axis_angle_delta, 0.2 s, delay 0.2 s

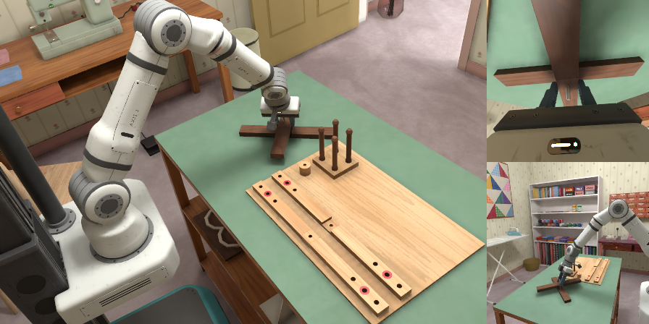R 640 155 51, 28 34 -90, -76 65 0, 40. Base. Camera 115 -828 873, 26 71 -65, 88 -45 -14

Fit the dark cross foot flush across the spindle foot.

position: 0.0 0.0 -2.2; gripper: 2.5
base: 0.0 0.0 0.0
